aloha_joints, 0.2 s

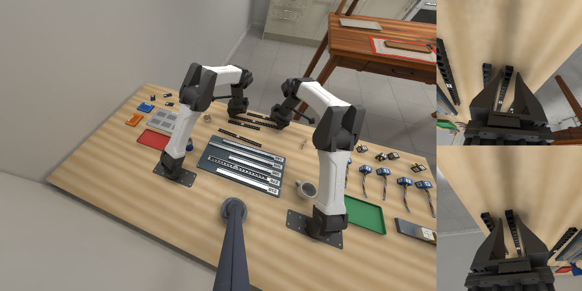R joints 25 50 54 71 81 -68, 498 -109 23, 0 18 -98, -100 -5 -1, 30. L joints 19 41 72 64 81 -68, 484 172 20, 2 -17 -99, 100 5 1, 30. Camera -96 25 631, 49 19 -85, 36 -93 0
[0.324, 0.708, 1.248, 1.116, 1.414, -1.193, 0.40, 0.438, 0.875, 0.945, 1.245, 1.408, -1.181, 0.40]

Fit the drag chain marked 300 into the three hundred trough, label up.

[0.324, 0.712, 1.250, 1.111, 1.414, -1.193, 0.40, 0.438, 0.880, 0.945, 1.240, 1.408, -1.181, 0.40]
